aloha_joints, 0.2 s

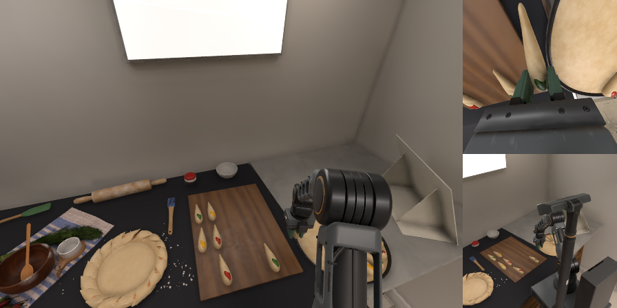R joints 16 36 103 1 42 -14, 502 -125 72, -1 1 -100, -4 -100 -1, 27. Torso joints 590. Base. Camera 29 158 739, 84 -8 -54, -9 -100 0
[0.279, 0.620, 1.799, 0.011, 0.731, -0.246, 0.29, 0.590, 0.000, 0.000, 0.000]

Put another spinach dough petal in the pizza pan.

[0.410, 0.572, 1.905, 0.013, 0.673, -0.221, 0.27, 0.590, 0.000, 0.000, 0.000]
